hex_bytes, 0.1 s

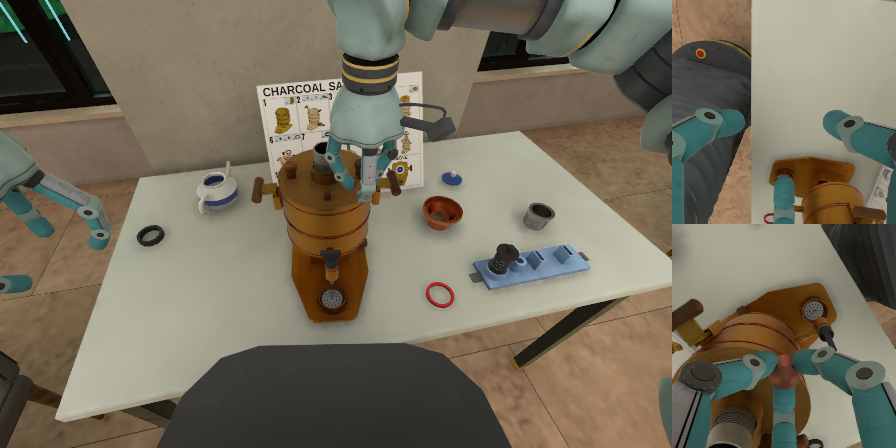R 39 291 343, 2 100 1, -83 2 -55, 16, tips 0 -14 146, 14 8 146, -15 9 146. L -313 263 204, 0 100 0, -73 0 68, 68, tips 0 42 146, 36 -21 146, -36 -21 147. Base. Camera 572, 0 74 67, 100 0 0

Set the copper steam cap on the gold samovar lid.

77984C7F4800800800FED800800800800800800800800800800800800800800800851800800800800800800800800800800800800
